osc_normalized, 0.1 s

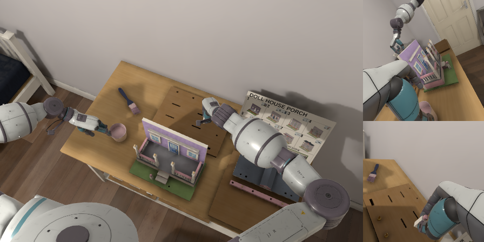R 701 -113 245, -3 8 -100, 90 43 0, 0, tips 21 44 153, 24 71 155, 9 56 78. L 490 348 174, 6 -25 -97, -22 94 -26, 46, tips 21 -12 153, 21 -103 154, 9 -54 93. Base. Camera 79 -208 1441, 42 15 -89, 32 -95 0

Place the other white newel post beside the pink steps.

[-0.104, 0.050, 0.091, 0.019, 0.001, 0.105, 1.00, 0.000, 0.000, 0.000, 0.000, 0.000, 0.000, 0.000, 0.000, 0.000, 0.000, 0.000, 0.000, 0.000, 0.000, 0.000, 0.23, 0.000, 0.000, 0.000, 0.000, 0.000, 0.000, 0.000, 0.000, 0.000, 0.000, 0.000, 0.000]
